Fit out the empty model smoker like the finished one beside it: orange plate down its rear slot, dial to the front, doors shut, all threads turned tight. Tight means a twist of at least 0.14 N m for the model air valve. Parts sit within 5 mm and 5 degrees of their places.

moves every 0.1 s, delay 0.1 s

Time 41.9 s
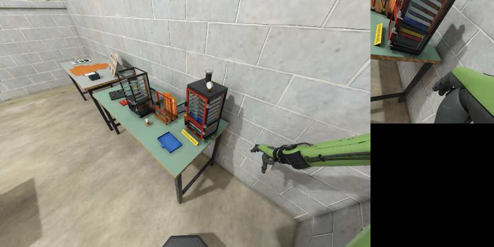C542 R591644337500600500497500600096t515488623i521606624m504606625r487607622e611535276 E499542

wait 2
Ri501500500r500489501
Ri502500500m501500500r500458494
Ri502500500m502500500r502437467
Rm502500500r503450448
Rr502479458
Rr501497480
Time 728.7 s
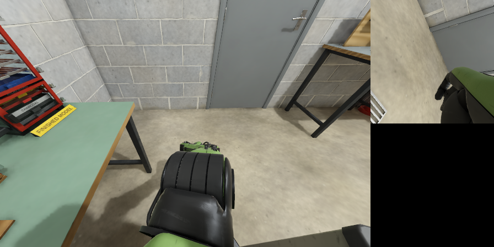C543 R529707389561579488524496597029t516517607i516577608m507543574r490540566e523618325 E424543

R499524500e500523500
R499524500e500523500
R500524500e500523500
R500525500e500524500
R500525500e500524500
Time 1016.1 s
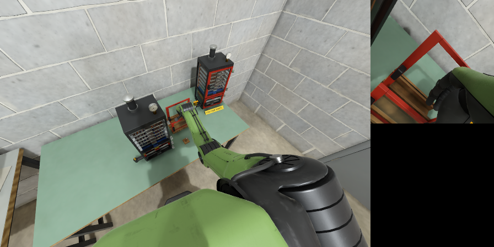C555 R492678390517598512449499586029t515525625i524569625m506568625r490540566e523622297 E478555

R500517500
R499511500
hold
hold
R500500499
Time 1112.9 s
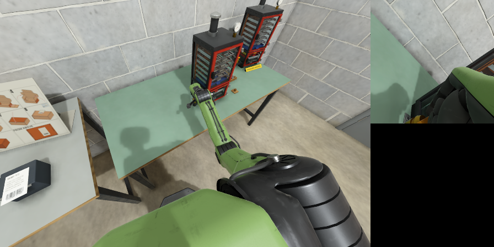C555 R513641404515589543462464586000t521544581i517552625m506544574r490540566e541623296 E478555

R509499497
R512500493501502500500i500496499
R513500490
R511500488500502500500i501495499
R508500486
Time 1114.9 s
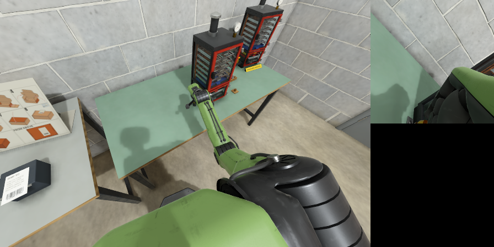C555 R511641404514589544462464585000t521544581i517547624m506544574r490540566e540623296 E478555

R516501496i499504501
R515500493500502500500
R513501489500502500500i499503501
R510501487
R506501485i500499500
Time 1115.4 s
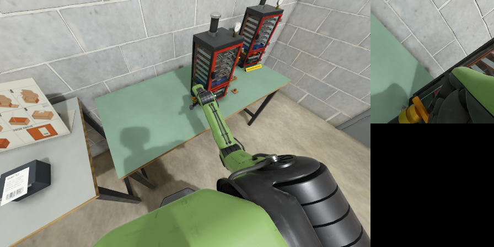C555 R518641401516589544465464586000t521544581i516552626m506544574r490540566e546624294 E478555

R500500485500499500500i500498499
R494500487500498500500i501494498
R489500491500497500500i501494498
R485501496500497500500i501494498
R484501501499497500500
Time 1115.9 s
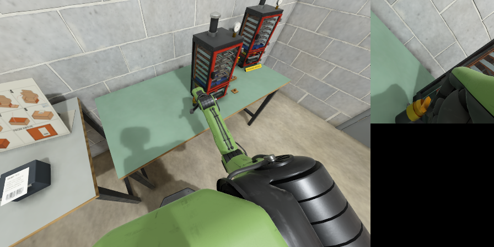C555 R516641395515588544463464585000t521544581i517550625m506544574r490540566e548626289 E478555

R484500505i499501500
R485500508500498500500i499502501
R487500511501498500500
R491500513
R496499515500500500500i499502501
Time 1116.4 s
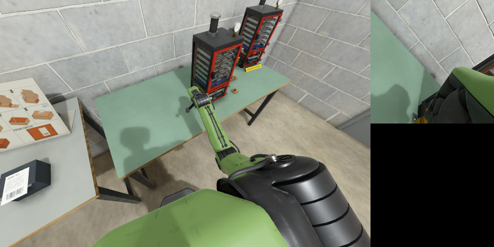C555 R509642399513589544460464584000t521544581i518542622m506544574r490540566e541626292 E478555

R498500513i499506502
R499500509i498511504
R500500506i497514505
Ri497515505
Ri497516505
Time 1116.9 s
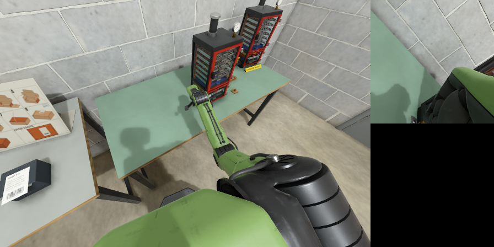C555 R509642402513589544460465585000t520542581i519537620m506544574r490540566e539624295 E478555

R500500503i497517506
R501500498i496519506
R503499494i496519506
R504498491i497518505
R504491492i497514503
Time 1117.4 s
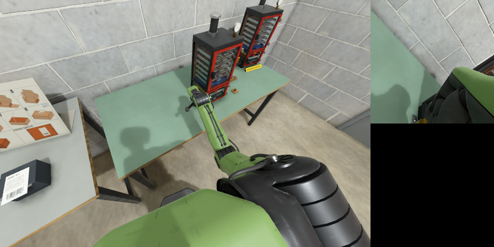C555 R509642399513589544460465584000t521543581i518546624m506544574r490540566e541625293 E478555

R503481495501501500500i498513503
R502474494
R501473486500501500500i500499500
R502480474i501494498
R503489463499500500500i501494498
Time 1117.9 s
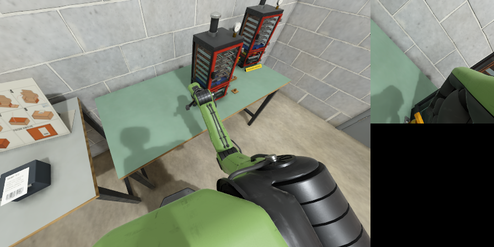C555 R510632393514589544461464585000t521544581i516553626m506544574r490540566e543626291 E478555

R503495457499499501500i501496499
R502497455499499501500i500497499
R501497455499498501500i500498500
R502495456i500499500
R502494456498498501500i500501500
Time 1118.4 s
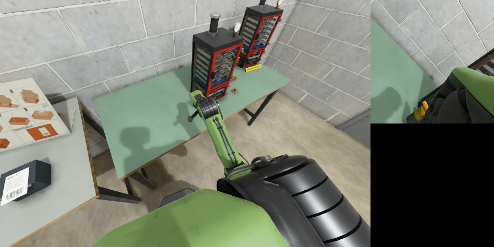C555 R512629372511589544460464584000t521544581i517547624m506544574r490540566e550630278 E478555

R502493456
R502494461498499501500
R502495470499499501500i500499500
R501497481i500498499
R500499491i500499500
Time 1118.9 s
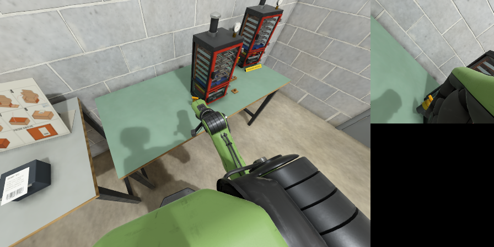C555 R513625353509590542458465584000t521544581i517548624m506544574r490540566e556632266 E478555

R499500497i500501500
Ri500501500
hold
R500500500
hold
Rt500501502i499505502m500500501
Rt500499516i498519505m499500512r500499505
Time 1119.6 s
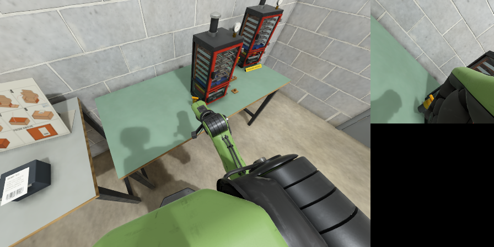C555 R513625351509590542458465584000t521544581i518545624m506544574r490540566e556632264 E478555

Rt497483537i499538505m498511532r499502526
Rt495454540i501547501m498541546r498529551
Rt496450525i504539496m499554537r498557548
Rt498463506i505524495m500544516r499557526
Rt499483498m500523502r499539504
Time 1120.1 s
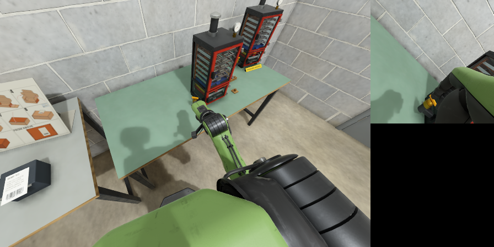C555 R513625351509590542458465584067t516505625i518595627m504579623r488566618e556632264 E478555

Rt499493498m500512499r500518498
hold
Rm500504500r500503499
hold
hold
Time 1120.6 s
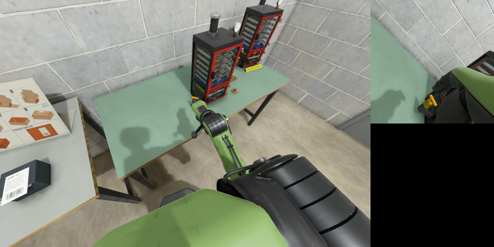C555 R513625351509590542458465584096t515488623i521605624m504606625r488607622e556632264 E478555

hold
hold
hold
hold
hold
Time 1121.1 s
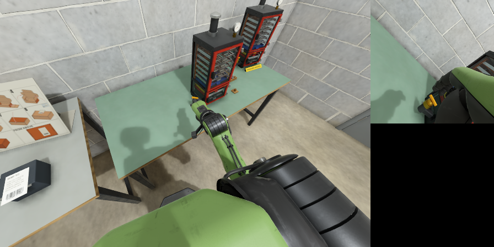C555 R513625351509590542458465584096t515488623i521605624m504606625r488607621e556632264 E478555

hold
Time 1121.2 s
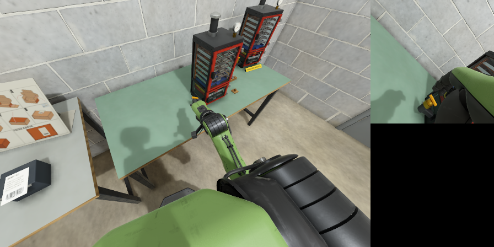C555 R513625351509590542458465584096t515488623i521605624m504606625r488607621e556632264 E478555

hold
hold
hold
hold
hold
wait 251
done
